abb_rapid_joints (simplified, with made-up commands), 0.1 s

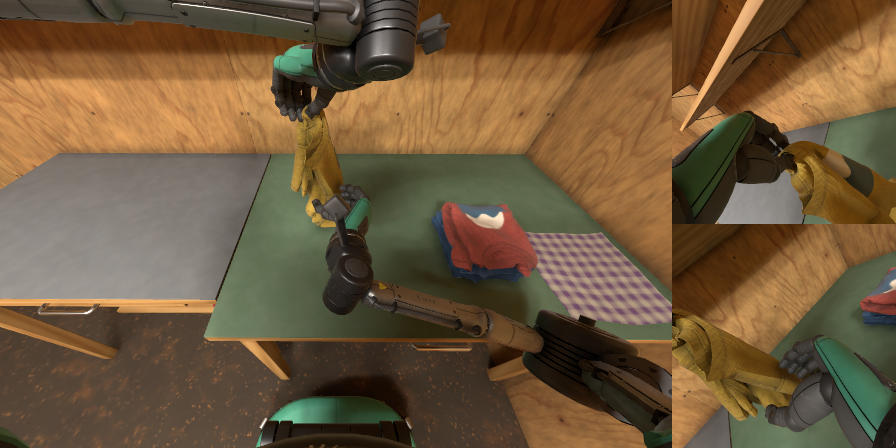R joints 43 27 -70 125 -32 -89 153, 496 10 989, 79 55 -25, 57 -82 0, 52, tips 15 13 124, 21 80 125, 4 81 125, -12 81 122, -28 82 110. L joints 126 16 -101 101 59 -108 108, 539 47 1139, 35 25 -90, -75 -50 -43, 0, tips 17 -49 123, 21 -63 125, 4 -52 126, -13 -52 122, -28 -54 109. Torso joints 244. Base. Head 0 40. Camera 138 0 1295, 68 0 -74, 0 -100 0
T_ROB_R: MoveAbsJ [43.0,26.6,-69.9,125.0,-32.3,-89.2,153.0], v10, fine, tool0;
T_ROB_R: g_MoveTo 52.1;
T_ROB_R: Set_thumb [14.7,13.2,124.3];
T_ROB_R: Set_index [20.9,80.0,125.3];
T_ROB_R: Set_middle [4.1,80.6,125.4];
T_ROB_R: Set_ring [-12.4,80.6,121.7];
T_ROB_R: Set_little [-27.7,82.5,109.7];
T_ROB_L: MoveAbsJ [126.5,16.4,-101.4,100.8,59.2,-107.7,107.5], v10, fine, tool0;
T_ROB_L: g_MoveTo 0.0;
T_ROB_L: Set_thumb [16.7,-48.9,122.5];
T_ROB_L: Set_index [21.3,-63.1,125.1];
T_ROB_L: Set_middle [3.6,-51.7,126.4];
T_ROB_L: Set_ring [-12.8,-52.0,121.9];
T_ROB_L: Set_little [-27.7,-53.9,109.4];
Set_torso [243.7];
Set_base [0.0,0.0,0.0];
Set_head [0.0,40.2];

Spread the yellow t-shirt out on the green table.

T_ROB_R: MoveAbsJ [43.6,24.9,-69.1,121.2,-31.8,-87.0,153.8], v200, fine, tool0;
T_ROB_R: g_MoveTo 52.2;
T_ROB_R: Set_thumb [14.8,13.4,124.3];
T_ROB_R: Set_index [20.9,80.1,125.3];
T_ROB_R: Set_middle [4.2,80.7,125.3];
T_ROB_R: Set_ring [-12.4,80.8,121.7];
T_ROB_R: Set_little [-27.7,82.7,109.6];
T_ROB_L: Set_thumb [18.9,-74.3,108.3];
T_ROB_L: Set_index [19.8,-47.7,119.6];
T_ROB_L: Set_middle [4.8,-41.1,120.7];
T_ROB_L: Set_ring [-12.8,-52.1,121.9];
Set_base [0.0,0.1,0.0];
